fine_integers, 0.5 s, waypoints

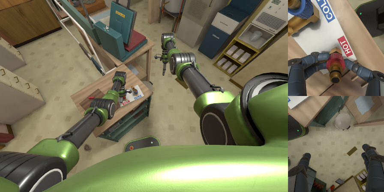R 690 -327 202, 10 -2 -100, 97 -21 10, 126, tips 0 -75 146, 12 74 147, -12 74 147. L 548 61 55, 0 -1 -100, -93 36 -1, 28, tips 0 24 129, 12 -21 130, -12 -21 130. Base. Camera 97 -16 956, 42 -10 -90, -23 -97 0
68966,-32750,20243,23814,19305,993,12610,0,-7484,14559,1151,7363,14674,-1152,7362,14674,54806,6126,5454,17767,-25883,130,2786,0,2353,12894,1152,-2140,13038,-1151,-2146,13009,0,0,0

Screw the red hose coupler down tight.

68956,-32746,20240,23814,19305,993,12610,0,-7483,14560,1152,7360,14675,-1152,7360,14675,54850,6218,5534,-144,-31391,-58,1286,0,1161,12378,1152,-1355,12743,-1152,-1351,12715,19,-3,-4
